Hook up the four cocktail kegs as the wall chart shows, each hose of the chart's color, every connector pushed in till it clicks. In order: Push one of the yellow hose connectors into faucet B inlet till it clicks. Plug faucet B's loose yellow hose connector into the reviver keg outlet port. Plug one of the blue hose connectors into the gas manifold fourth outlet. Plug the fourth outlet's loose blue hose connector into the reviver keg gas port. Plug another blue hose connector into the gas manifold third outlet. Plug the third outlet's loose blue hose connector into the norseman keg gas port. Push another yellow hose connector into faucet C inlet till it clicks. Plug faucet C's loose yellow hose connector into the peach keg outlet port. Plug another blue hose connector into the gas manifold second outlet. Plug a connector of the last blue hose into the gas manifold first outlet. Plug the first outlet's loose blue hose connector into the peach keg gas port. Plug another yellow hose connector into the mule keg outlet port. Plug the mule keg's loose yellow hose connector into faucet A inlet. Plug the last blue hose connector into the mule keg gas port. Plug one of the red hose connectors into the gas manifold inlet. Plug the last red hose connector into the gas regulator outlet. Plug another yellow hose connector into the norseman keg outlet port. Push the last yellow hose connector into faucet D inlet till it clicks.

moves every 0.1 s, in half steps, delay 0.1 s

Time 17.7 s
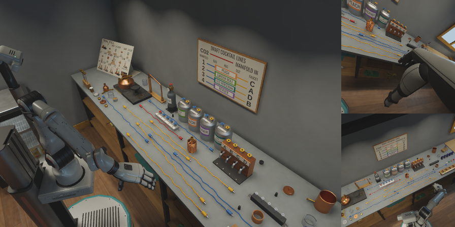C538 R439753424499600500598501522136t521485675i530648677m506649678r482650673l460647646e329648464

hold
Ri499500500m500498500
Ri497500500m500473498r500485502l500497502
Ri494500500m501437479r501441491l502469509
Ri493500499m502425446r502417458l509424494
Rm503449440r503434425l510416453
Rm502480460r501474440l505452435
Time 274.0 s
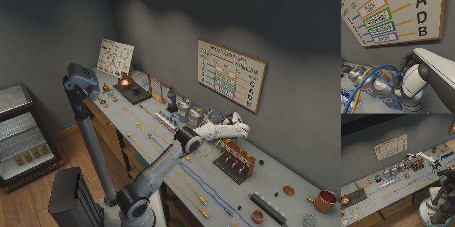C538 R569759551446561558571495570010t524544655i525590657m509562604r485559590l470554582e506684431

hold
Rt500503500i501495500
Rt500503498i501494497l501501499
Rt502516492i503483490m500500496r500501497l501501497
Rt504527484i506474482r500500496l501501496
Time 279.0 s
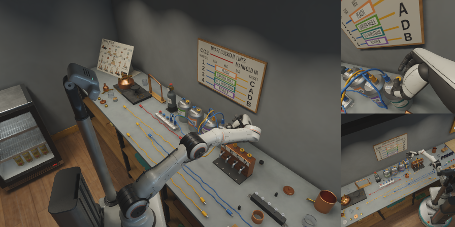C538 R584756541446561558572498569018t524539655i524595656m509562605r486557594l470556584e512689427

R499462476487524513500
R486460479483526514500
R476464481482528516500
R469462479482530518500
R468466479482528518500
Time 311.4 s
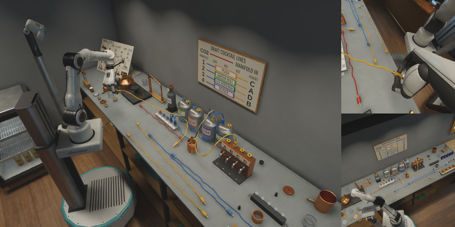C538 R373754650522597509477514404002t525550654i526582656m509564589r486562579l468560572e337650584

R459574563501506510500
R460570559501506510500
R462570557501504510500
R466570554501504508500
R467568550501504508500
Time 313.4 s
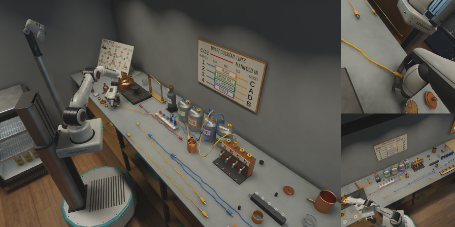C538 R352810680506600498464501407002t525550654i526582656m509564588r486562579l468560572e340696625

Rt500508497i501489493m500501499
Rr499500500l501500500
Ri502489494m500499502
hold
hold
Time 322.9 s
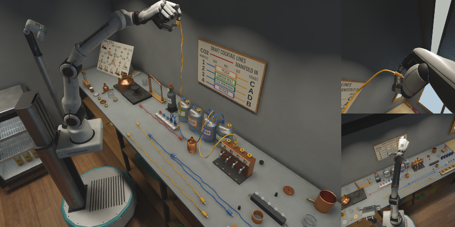C538 R504590541582556494556417493002t525550654i526582656m509564589r485562580l469559572e348642543

hold
hold
hold
hold
hold
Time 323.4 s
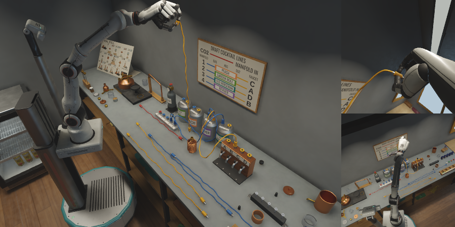C538 R504590541582556494556417493002t525550654i526582656m509564589r485562580l469559572e348642543

hold
hold
hold
hold
hold
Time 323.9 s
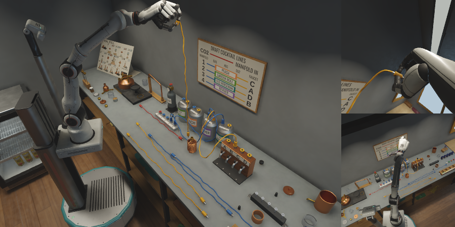C538 R504590541582556494556417493002t525550654i526582656m509564589r485562580l469559572e348642543

hold
hold
hold
hold
hold
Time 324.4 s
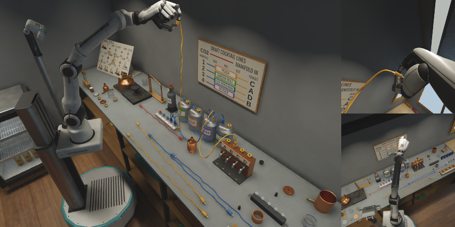C538 R504590541582556494556417493002t525550654i526582656m509564589r485562580l469559572e348642543

hold
hold
hold
hold
hold
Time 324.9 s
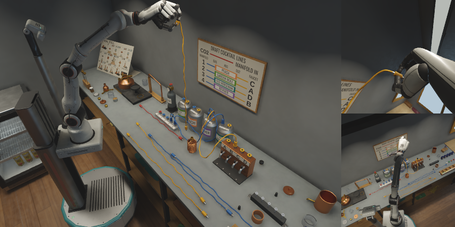C538 R504590541582556494556417493002t525550654i526582656m509564589r485562580l469559572e348642543

hold
hold
hold
hold
hold
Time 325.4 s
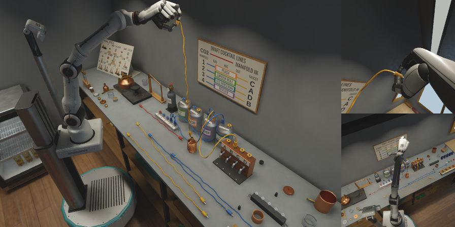C538 R504590541582556494556417493002t525550654i526582656m509564589r485562580l469559572e348642543

hold
hold
hold
hold
hold
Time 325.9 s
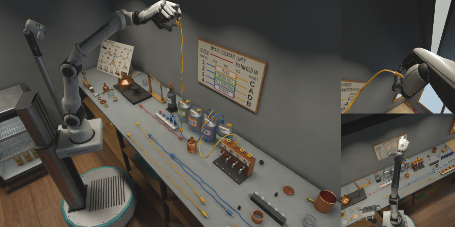C538 R504590541582556494556417493002t525550654i526582656m509564589r485562580l469559572e348642543

hold
hold
hold
hold
hold
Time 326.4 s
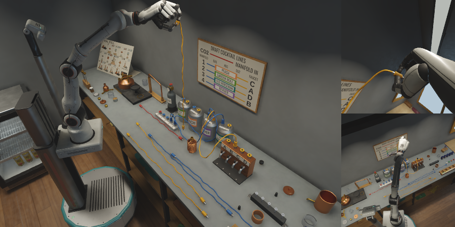C538 R504590541582556494556417493002t525550654i526582656m509564589r485562580l469559572e348642543

hold
hold
hold
hold
Rt502521490i505477485
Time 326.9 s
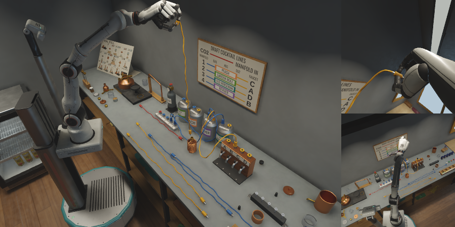C538 R504590541582556494556417493002t525550654i526582656m509564589r485562580l469559572e348642543

hold
hold
hold
hold
hold
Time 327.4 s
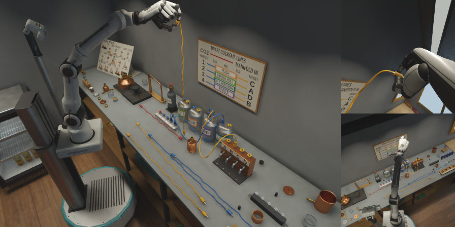C538 R504590541582556494556417493002t524550654i526582656m509564589r485562580l469559572e348642543

hold
hold
hold
hold
hold
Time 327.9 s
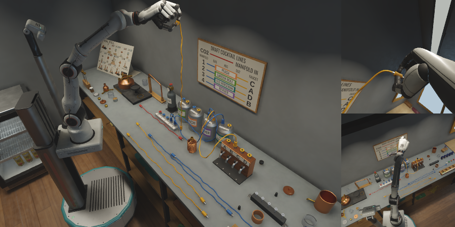C538 R504590541582556494556417493002t524550654i526582656m509564589r485562580l469559572e348642543

hold
hold
hold
hold
hold
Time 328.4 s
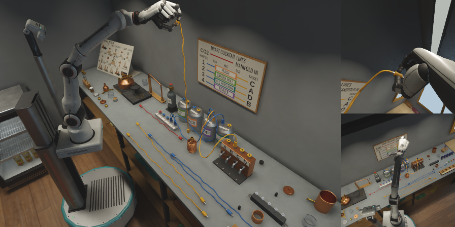C538 R504590541582556494556417493002t524550654i526582656m509564589r485562580l469559572e348642543

hold
hold
hold
hold
hold
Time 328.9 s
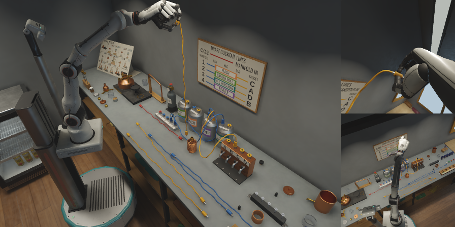C538 R504590541582556494556417493002t524550654i526582656m509564589r485562580l469559572e348642543

hold
hold
hold
hold
hold
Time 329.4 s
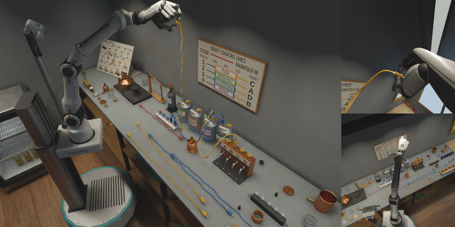C538 R504590541582556494556417493002t524550654i526582656m509564589r485562580l469559572e348642543

hold
hold
hold
hold
hold
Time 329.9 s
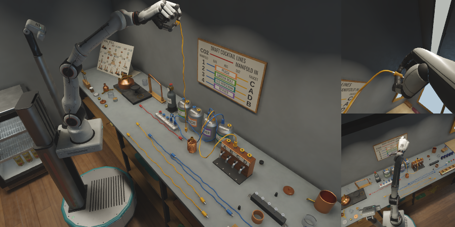C538 R504590541582556494556417493002t524550654i526582656m509564589r485562580l469559572e348642543

hold
hold
hold
hold
hold
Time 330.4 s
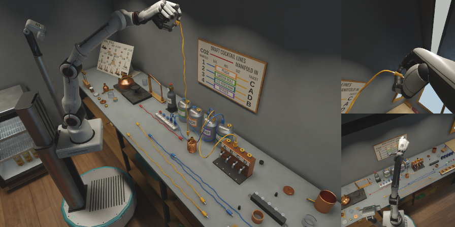C538 R504590541582556494556417493002t524550654i526582656m509564589r485562580l469559572e348642543

hold
hold
hold
hold
hold
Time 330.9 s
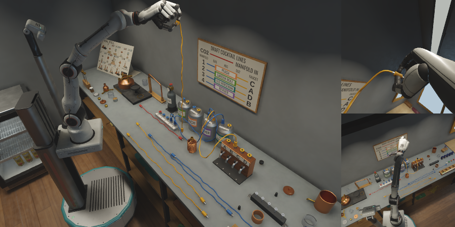C538 R504590541582556494556417493002t524550654i526582656m509564589r485562580l469559572e348642543

hold
hold
hold
hold
hold
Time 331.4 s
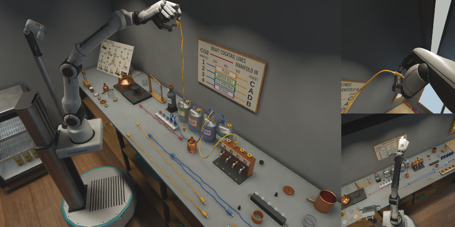C538 R504590541582556494556417493002t524550654i526582656m509564589r485562580l469559572e348642543

hold
hold
hold
hold
hold
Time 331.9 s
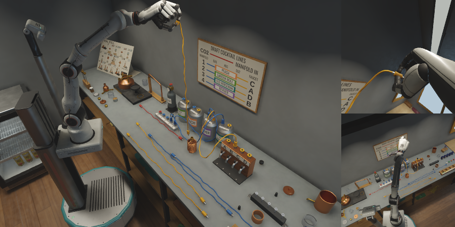C538 R504590541582556494556417493002t524550654i526582656m509564589r485562580l469559572e348642543

hold
hold
hold
hold
hold
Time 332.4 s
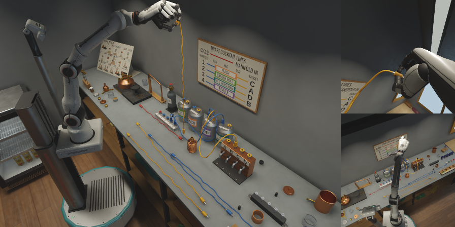C538 R504590541582556494556417493002t524550654i526582656m509564589r485562580l469559572e348642543

hold
hold
hold
hold
hold
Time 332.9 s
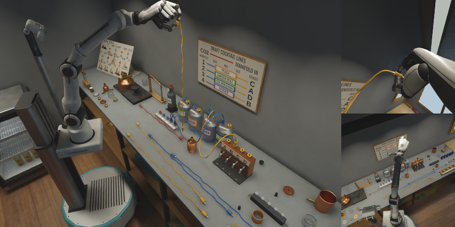C538 R504590541582556494556417493002t524550654i526582656m509564589r485562580l469559572e348642543

hold
hold
hold
hold
hold
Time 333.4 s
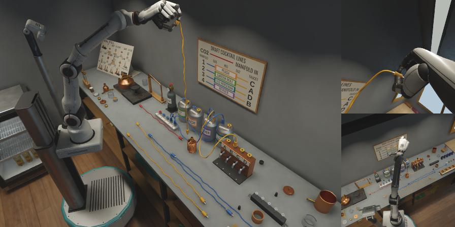C538 R504590541582556494556417493002t524550654i526582656m509564589r485562580l469559572e348642543

hold
hold
hold
hold
hold
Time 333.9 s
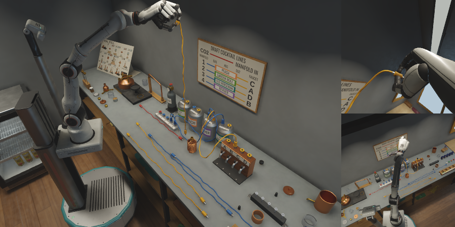C538 R504590541582556494556417493002t524550654i526582656m509564589r485562580l469559572e348642543

hold
hold
hold
hold
hold
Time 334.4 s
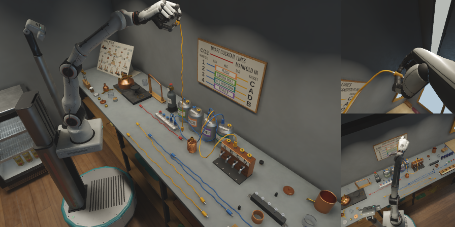C538 R504590541582556494556417493002t524550654i526582656m509564589r485562580l469559572e348642543

hold
hold
hold
R494498499
R492498497500498500500
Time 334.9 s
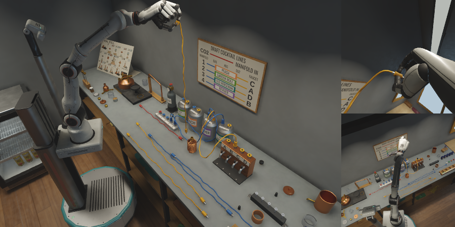C538 R503590541582556494556417493002t524550654i526582656m509564589r485562580l469559572e347642543

R491496495502496500500
R489496493502494500500t504521491
R487496493500494502500
R483494492500494502500
R483496492500492502500
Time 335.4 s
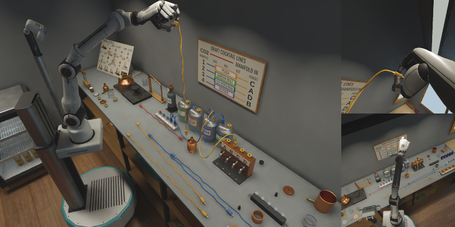C538 R501590540582557498557418495002t525550654i526582656m509564589r485562580l469559572e346642542

R481496490500490502500
R479496490502490504500
R477496489500490504500
R475496493500488504500
R472496497500486504500
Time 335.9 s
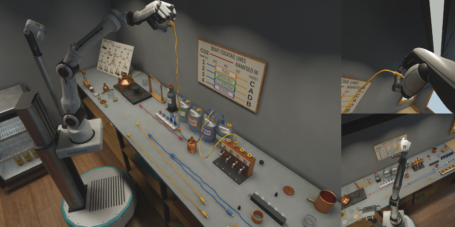C538 R496590538580559506559420500002t525550654i526582656m509564589r485562580l469559572e344642540

R468494504500486504500
R465494508500486504500
R461496514500484504500
R460500519501484506500
R457500525501484506500
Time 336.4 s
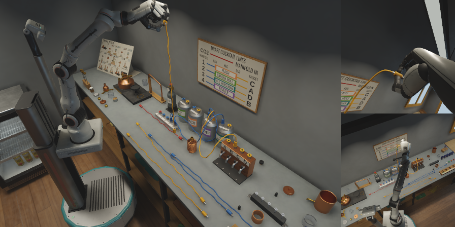C538 R486589541577562517561422509002t525550654i526582656m509564589r485562580l469559572e339641540

R457500531499486506500
R456500537499486506500
R453500544499486506500
R453502548499486508500
R452502554499486508500
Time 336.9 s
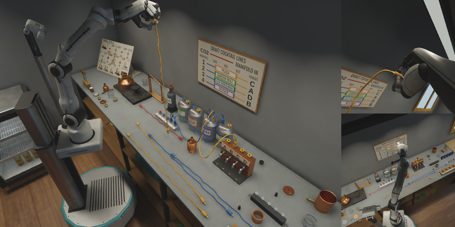C538 R474590553571566525563425518002t525550654i526582656m509564589r485562580l469559572e333640542

R452504560499488506500
R451504566499488506500
R450502572499488506500
R448504576499488508500
R446504578499488508500
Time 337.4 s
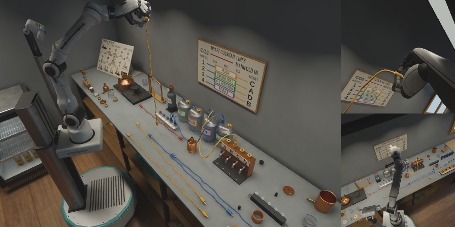C538 R460591572564570531565429526002t525550654i526582656m509564589r485562580l469559572e323640543

R448504578499488506500
R448506578499488506500
R448506576499488506500
R452506574499488506500
R453506570499490506500
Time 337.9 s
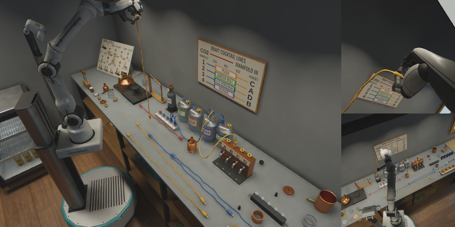C538 R446593594557574536566433534002t525550654i526582656m509564589r485562580l469559572e317640542

R459510565497490508500
R461510563497490508500
R464514558497490508500
R468514552497490508500
R472516541495492511500
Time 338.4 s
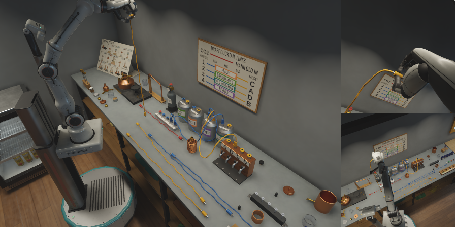C538 R435597611549579537567439542002t525550654i526582656m509564589r485562580l469559572e317640540

R480518534495492511500
R489522525495492509500
R494524515495494509500
R499526506495494511500
R506528497495496511500
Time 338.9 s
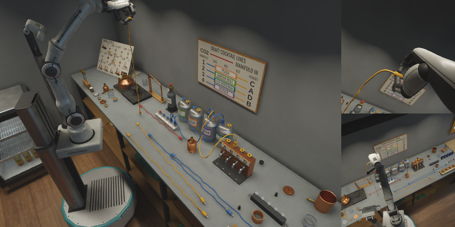C538 R431604618540585535569447549002t525550654i526582656m509564589r485562580l469559572e321640541

R515532486493496511500
R520534478493496511500
R526538467493498511500
R532542458493500511500
R537546454493500511500
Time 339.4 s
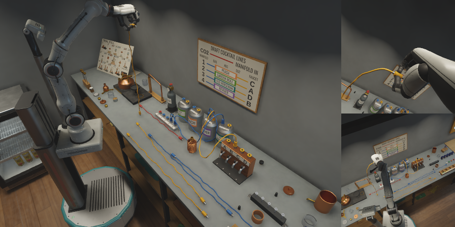C538 R437615611530590530573458554002t525550654i526582656m509564589r485562580l469559572e324640542

R539546449493498509500t502519492i504479487r500500499
R540548445491500509500t503521490i505477485
R545552439491500511500
R549554436493500509500
R551554434493500509500t503519492i505479487l500501500
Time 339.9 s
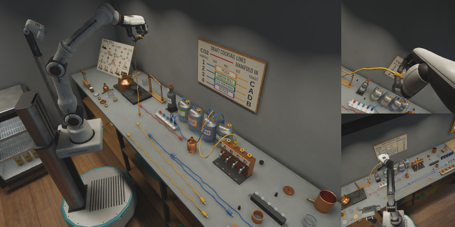C538 R449629596522594525575467557002t525550654i526582656m509564589r485561579l469559572e330640544

R550558430491500509500t503521490i505477485
R550560430491500509500
R549560432493502509500
R547560434493502509500
R547564434493500509500
